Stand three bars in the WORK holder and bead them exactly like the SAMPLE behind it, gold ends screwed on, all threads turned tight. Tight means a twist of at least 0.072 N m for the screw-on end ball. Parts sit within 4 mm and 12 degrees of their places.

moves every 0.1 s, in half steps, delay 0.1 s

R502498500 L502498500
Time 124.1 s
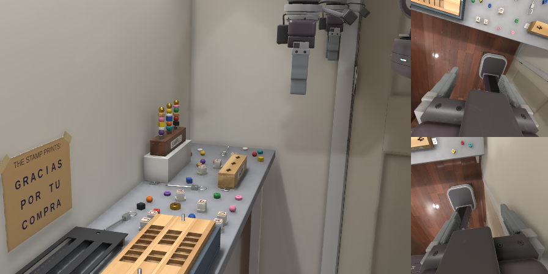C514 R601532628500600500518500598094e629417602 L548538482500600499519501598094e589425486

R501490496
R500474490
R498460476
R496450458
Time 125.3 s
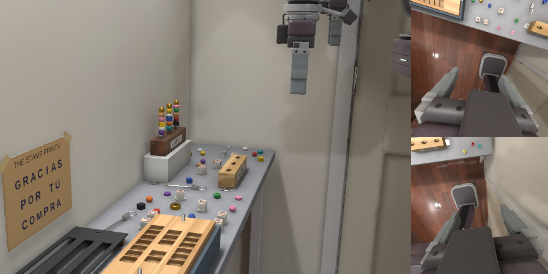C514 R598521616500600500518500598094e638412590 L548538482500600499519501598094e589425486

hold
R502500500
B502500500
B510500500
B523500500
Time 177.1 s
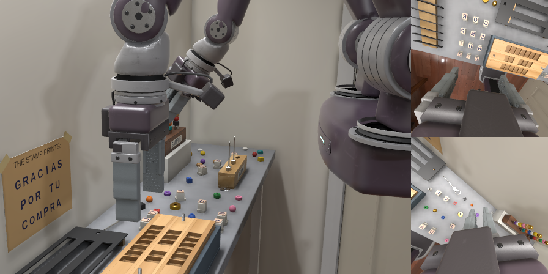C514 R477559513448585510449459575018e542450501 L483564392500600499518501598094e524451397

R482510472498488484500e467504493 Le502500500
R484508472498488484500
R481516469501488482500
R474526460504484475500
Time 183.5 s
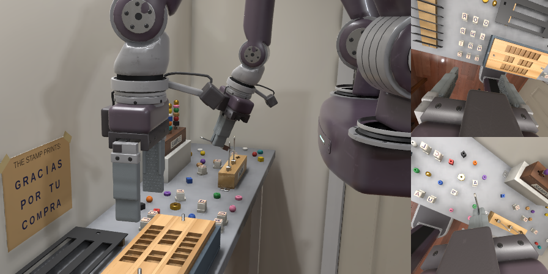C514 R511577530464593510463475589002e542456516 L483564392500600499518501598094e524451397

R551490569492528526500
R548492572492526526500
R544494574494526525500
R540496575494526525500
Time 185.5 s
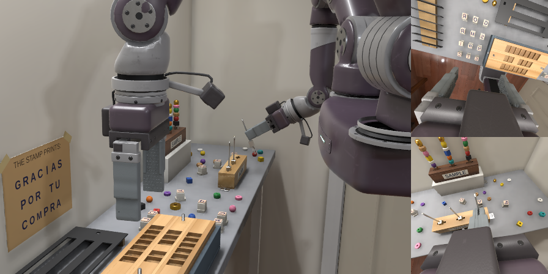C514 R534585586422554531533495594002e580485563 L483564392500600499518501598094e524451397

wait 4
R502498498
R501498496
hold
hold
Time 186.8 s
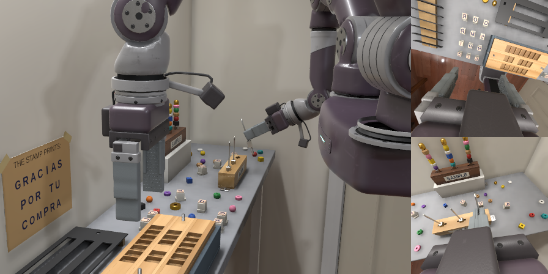C514 R532585585419549532534495594002e580488564 L483564392500600499518501598094e524451397

R484494502507500529500
R484496502509500529500
R486498502508500527500
R490500500506502523500
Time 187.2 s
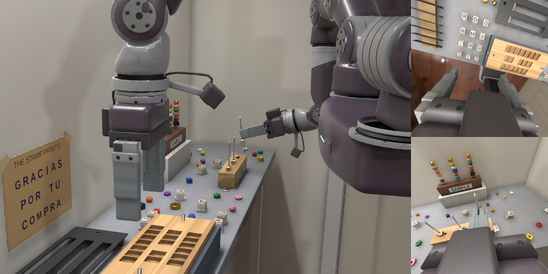C514 R528584586410527533534498594002e582501568 L483564392500600499518501598094e524451397

R494502499502502516500
R498504498502500510500
R500504498
R500504498
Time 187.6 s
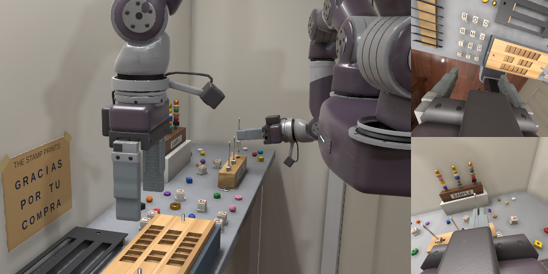C514 R527585587407516534534500594002e581508569 L483564392500600499518501598094e524451397

hold
R502500498
hold
hold
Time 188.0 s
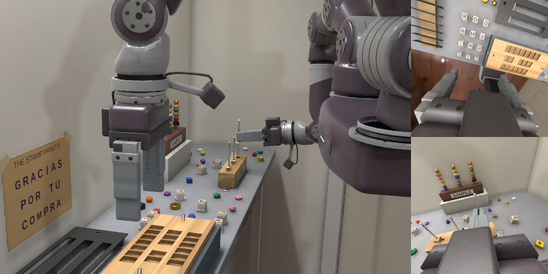C514 R527586587407516534534500594002e581508569 L483564392500600499518501598094e524451397

hold
R502500500
R502502500
R502504500
R502508498
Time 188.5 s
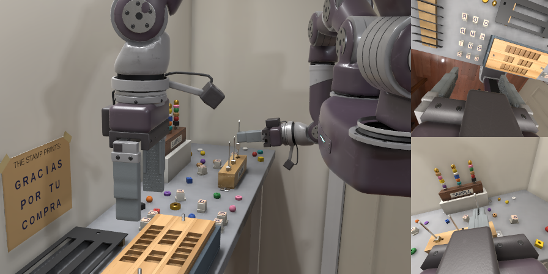C514 R527587587407516534534500594002e581509569 L483564392500600499518501598094e524451397

R502510498
R502510498
R502508498
R502508498
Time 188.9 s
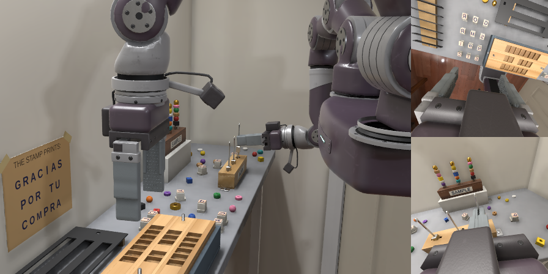C514 R527589587407516534534500594002e582512569 L483564392500600499518501598094e524451397

R502508498
R502508498
R502508498
R502510498
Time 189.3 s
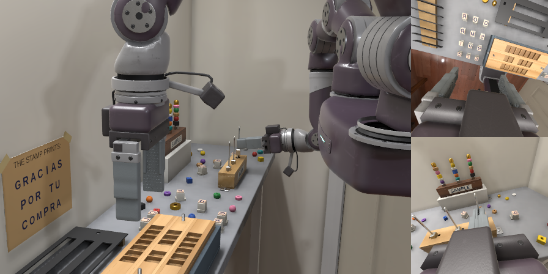C514 R527592587407516534534500594002e582514569 L483564392500600499518501598094e524451397

R502510498
R500508498
R500508498
R502508498
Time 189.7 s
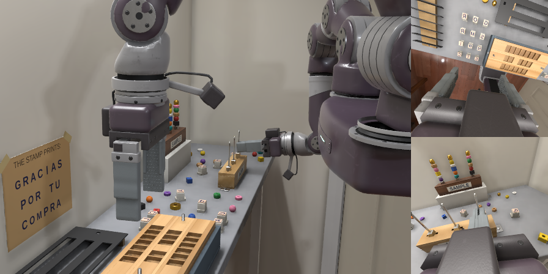C514 R527594587407516534534500594002e582516569 L483564392500600499518501598094e524451397

R502504498
R502500498
hold
hold
R502500498500500498516
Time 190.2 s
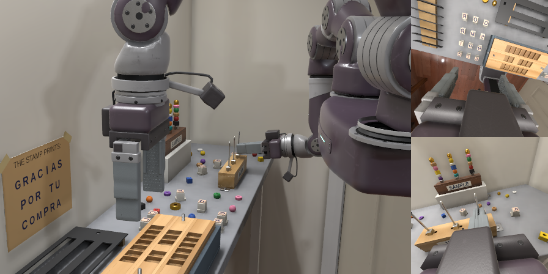C514 R527595587407516534534500594002e582518569 L483564392500600499518501598094e524451397

hold
R502498500500500500500
hold
R506492497
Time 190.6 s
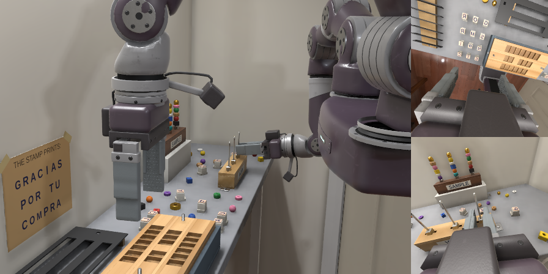C514 R527595587407516534534500594018e582517569 L483564392500600499518501598094e524451397

R513482494
R517466491500500500508
R509446491500500498500
R495434483495498493500
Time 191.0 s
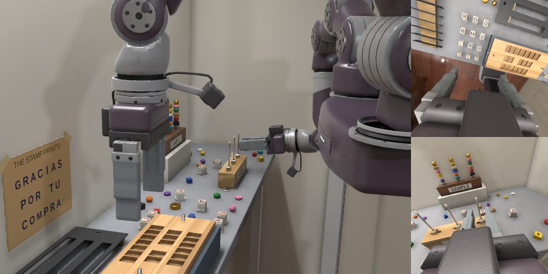C514 R530590586408517534535500594026e584514569 L483564392500600499518501598094e524451397

R483426466489496483500
R472430452486494478500
R469444442484494474500
R468460440483494470500
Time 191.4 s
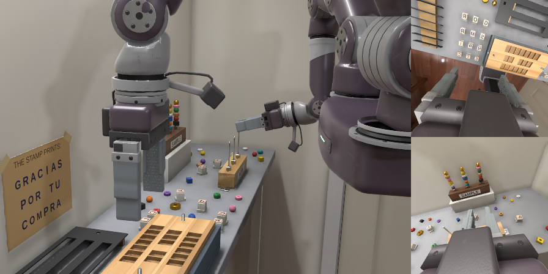C514 R525575578410532530533503594026e579491565 L483564392500600499518501598094e524451397

R466470438485494468500
R466478436485494468500
R468484436487496468500
R468486436489498467500
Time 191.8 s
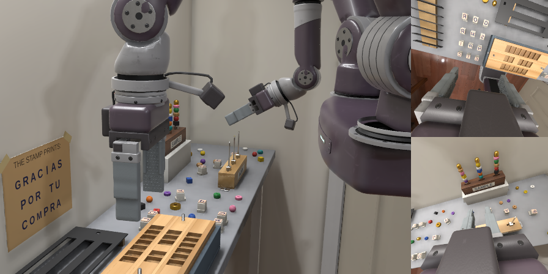C514 R517569563422559522531506595026e564467549 L483564392500600499518501598094e524451397

R468490434491500467500e439440422
R470492434493500467500e445446417
R470496434496500464500e450454413
R468498434498502464500e456464410
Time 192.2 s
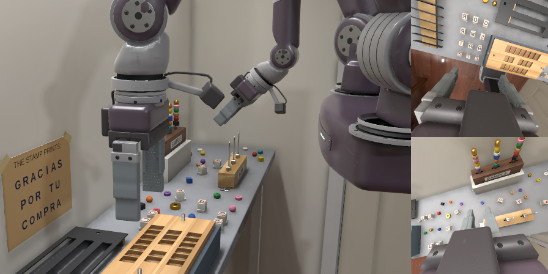C514 R510568549440578519533503594026e552455530 L483564392500600499518501598094e523450397

R468498434501504465500e462472413
R470500436497502466500e469484428
R474504437491500467500e474492447
R475506441487500470500e472500462
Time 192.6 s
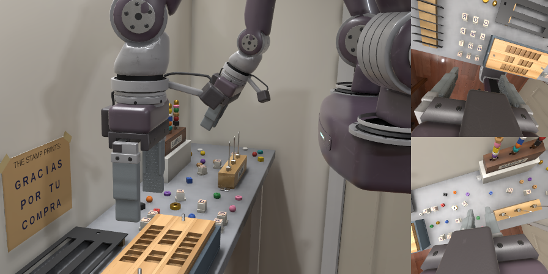C514 R503568536460590518535496594026e546451517 L483564392500600499518501598094e523450397

R475508441483500470500e469506472
R475508441481498471500e462510480 Le500500500
R475510441485500468500
R478512447487500470500
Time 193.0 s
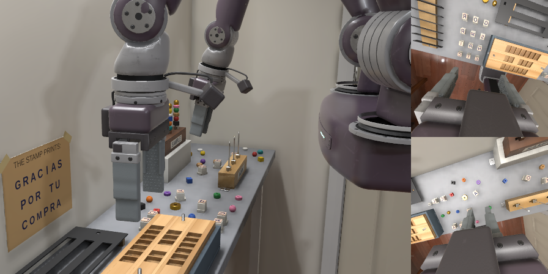C514 R497570521485599506534500594026e537453508 L483564392500600499518501598094e523450397

R483514458490500475500
R489514471493500483500
R496512484496500490500
R499510492
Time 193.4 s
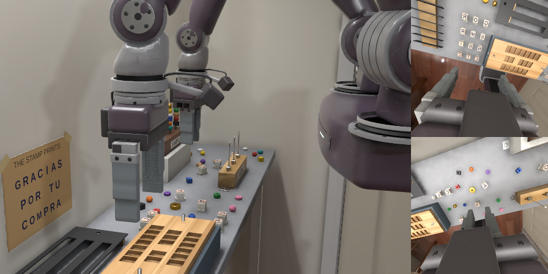C514 R494573514499600501534500594026e531457506 L482564392500600499518501598094e523450397

R500506498500500498500
R502502500
hold
R502500500
hold
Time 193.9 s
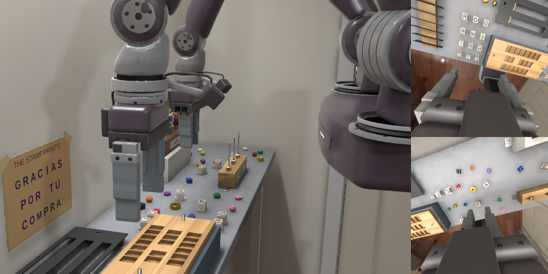C514 R493575514501600500534499594026e529458506 L483564392500600499518501598094e523450397

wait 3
R503498504
hold
hold
R502500500
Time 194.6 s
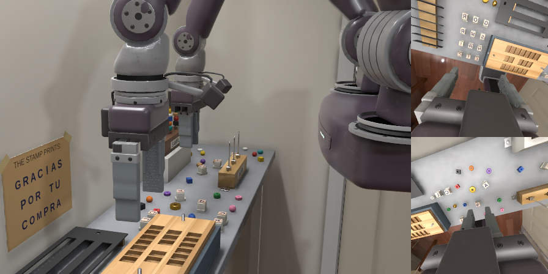C514 R493575514501600500534500594026e529458506 L483564392500600499518501598094e523450397

hold
hold
B500495500
B501486500
B502476500
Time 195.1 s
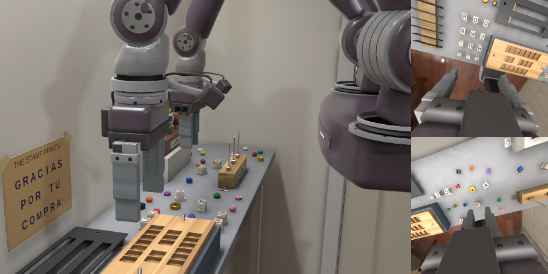C514 R493575514501600501534499594026e529458507 L483564392500600499518501598094e523450397

R504500510498500500500 B502466500
R503500508 B502456500
B503449500
B504443500
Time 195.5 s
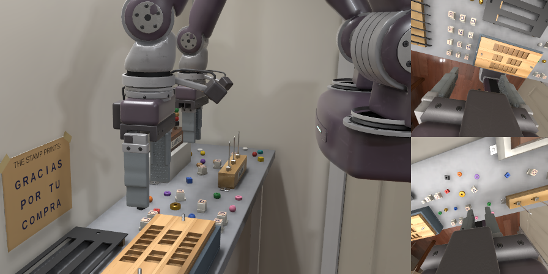C514 R495575529501600500534500594026e531458521 L484564406500600499518501598094e525450412

B504438500
B504435500
B504434500
B504435500
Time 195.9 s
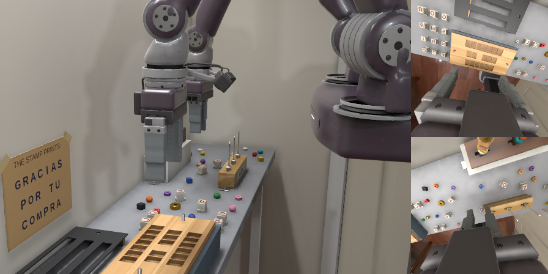C514 R499575559501600500534500594026e535458555 L488564437500600499518501598094e529450446

B504437500
B504441500
B503446500
B503453500
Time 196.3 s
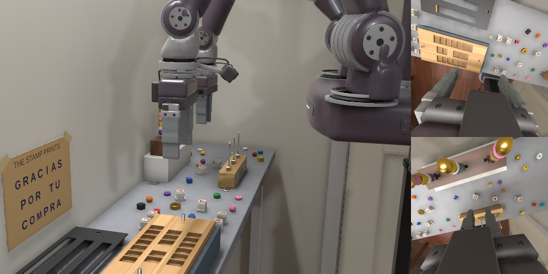C514 R502575587501600500534500594026e538458581 L491564465500600499518501598094e532450472

B503462500
B502471500
B501481500
B500491500
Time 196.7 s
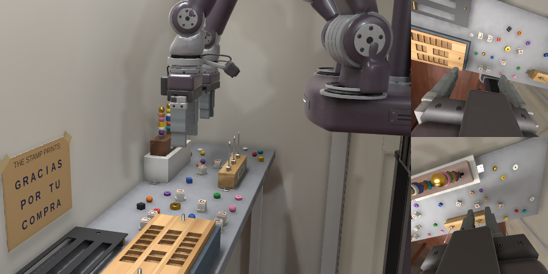C514 R504575602501600500534500594026e539458593 L493564480500600499518501598094e534450484

hold
hold
hold
hold
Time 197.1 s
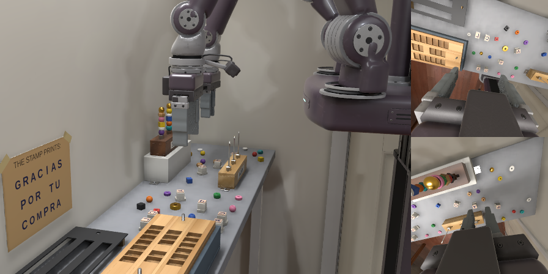C514 R504575603501600500534500594026e540458595 L493564481500600499518501598094e534450486

hold
R498518500500492500500
R491540497500484500500
R486568498500478502500
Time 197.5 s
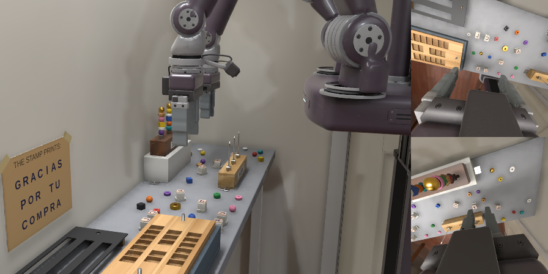C514 R504577603501600500532500595026e538460595 L493564481500600499518501598094e534450486

R484588498500476502500
R490584500500482502500
R496566501498490502500
R500542500
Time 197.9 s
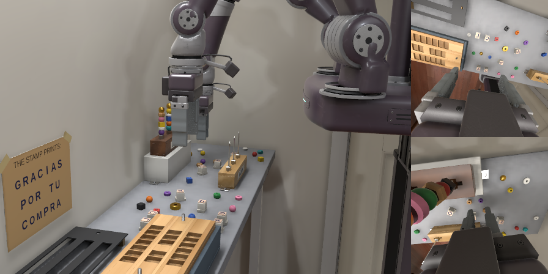C514 R501594603501600500517500599026e529473597 L493564481500600499518501598094e534450486

R502524500
R504512499
R502504500
R500502500
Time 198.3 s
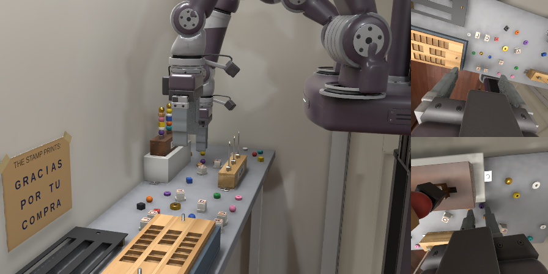C514 R500601603500600499515501599026e526479598 L493564481500600499518501598094e534450486

R500500500
hold
hold
hold
R505506503
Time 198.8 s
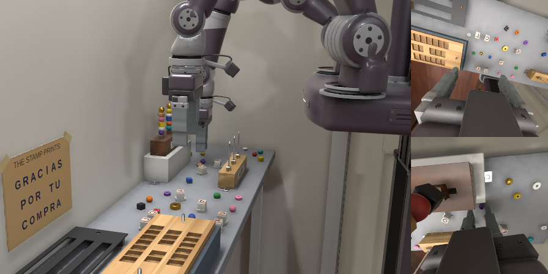C514 R500601603500600499515501599026e526479598 L493564481500600499518501598094e534450486

R507516505502498500500
R507528505
R505536503
R505532503
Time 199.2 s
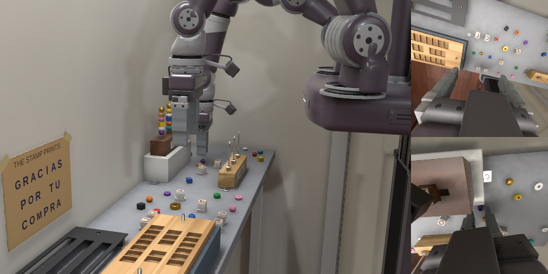C514 R501605604500600500514500599026e525482598 L493564481500600499518501598094e534450486

R502524502
R504514499
R504508499
hold
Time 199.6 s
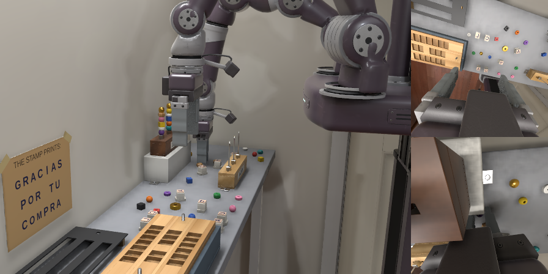C514 R501611604500600500514500599026e523488599 L493564481500600499518501598094e534450486

R500500500
R500498500500500500483
hold
hold
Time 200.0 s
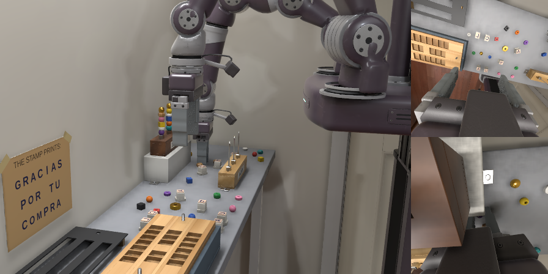C514 R501611604500600500514500599025e523488599 L493564481500600499518501598094e534450486

hold
hold
R502498500500500500494
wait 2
R502480500
R502458498
R505434491
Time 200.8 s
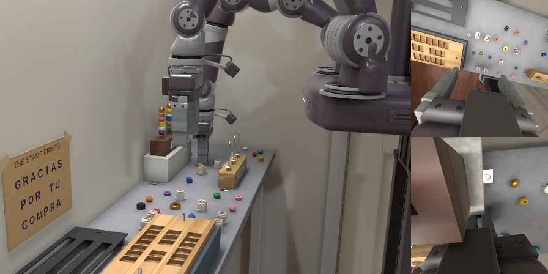C514 R501610604500600500514500599015e523487599 L493564481500600499518501598094e534450486

R507414483500500500500
R514408470
R518412457
R522420444
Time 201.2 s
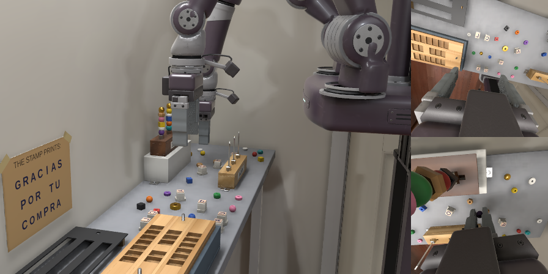C514 R503593600499600501514499599015e530471595 L493564481500600499518501598094e534450486

R524430432
R529440423
R532450416
R533462412
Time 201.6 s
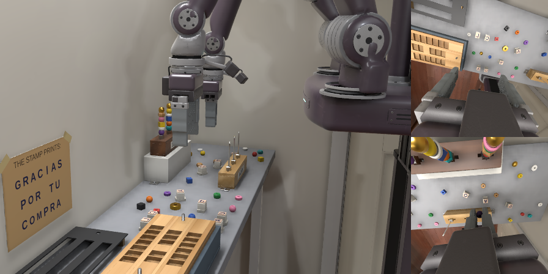C514 R508577586499600501514499599015e540458584 L493564481500600499518501598094e534450486

R533472410
R533484410
R532494416
R526502435
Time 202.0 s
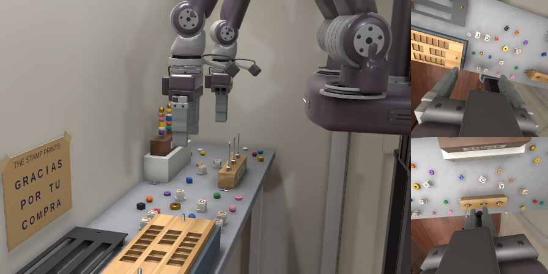C514 R514571566500600501514499599015e547453572 L493564481500600499518501598094e534450486

R519506455
R512510472
R506512487
R503510495
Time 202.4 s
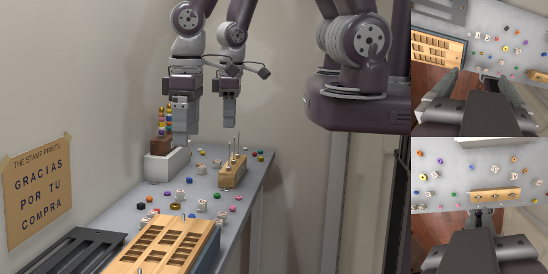C514 R518572555500600501514499599015e548453566 L493564481500600499518501598094e534450486

R504508499
R504506499
R502504502
R502502502
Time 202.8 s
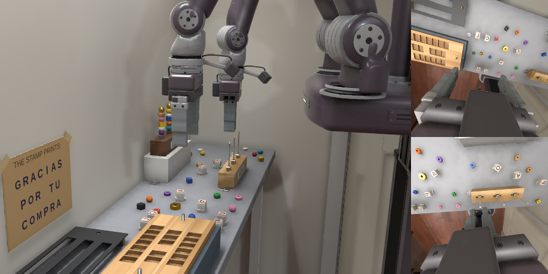C514 R519575554500600500514500599015e547455565 L493564481500600499518501598094e534450486

R502502502
hold
hold
hold
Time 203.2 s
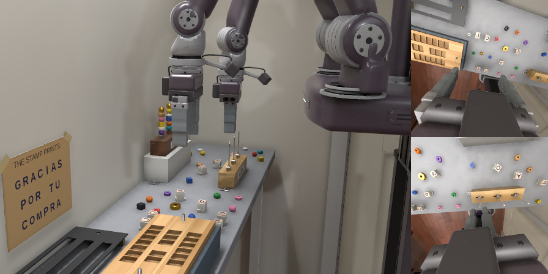C514 R519575554500600500514500599015e546455565 L493564481500600499518501598094e534450486

R502510502
R505522503
R505526503
R502526502
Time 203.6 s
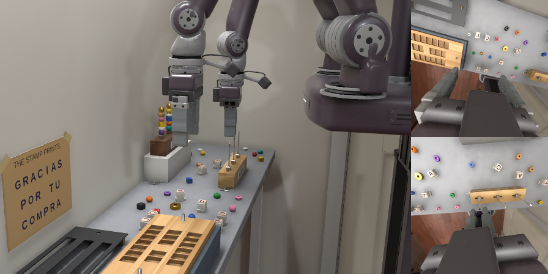C514 R519579554500600500514500599015e544458564 L493564481500600499518501598094e534450486

R502534502
R502540502
R502548502
R502554502
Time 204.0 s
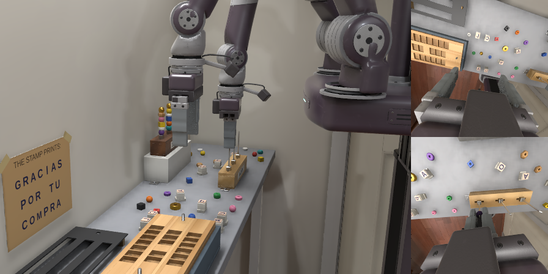C514 R519587555500600500514500599015e540463562 L493564481500600499518501598094e534450486

R502548500
R502536500
R502524502
R502514502
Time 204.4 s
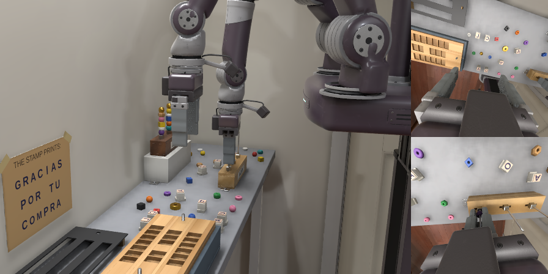C514 R519598554500600500514500599015e534473560 L493564481500600499518501598094e534450486

hold
hold
hold
R502498502500500500511
hold
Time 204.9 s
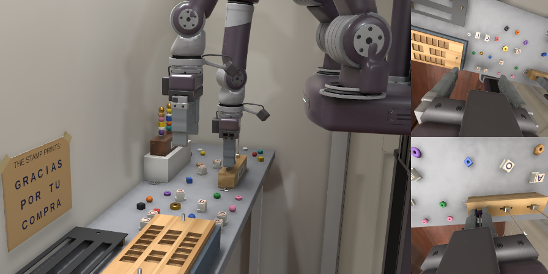C514 R519598555500600500514500599019e534473560 L493564481500600499518501598094e534450486

hold
hold
R502488500
R502468500
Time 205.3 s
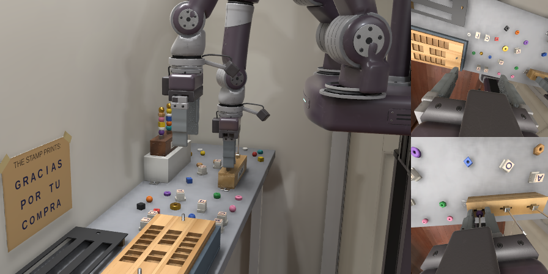C514 R519598555500600500514500599026e534473560 L493564481500600499518501598094e534450486

R502444502
R502422502
R501422508
R499440520
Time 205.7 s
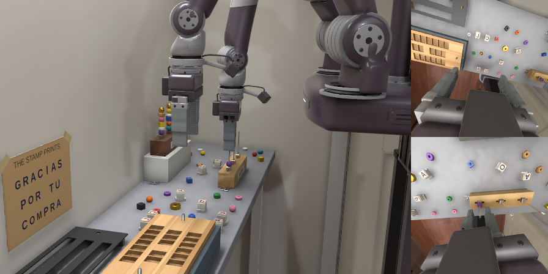C514 R519583555500600500514500599026e542460563 L493564481500600499518501598094e534450486

R491462544
R481478576
R479488598
R478496607
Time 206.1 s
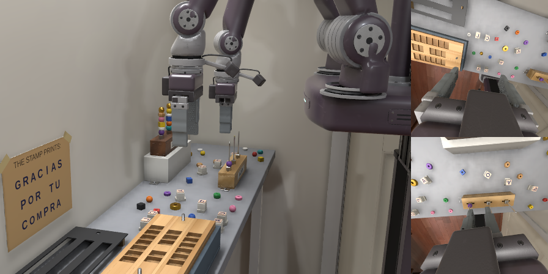C514 R516577567500600500514500599026e544457571 L493564481500600499518501598094e534450486

R478502607
R478506607
R478510607
R476514607
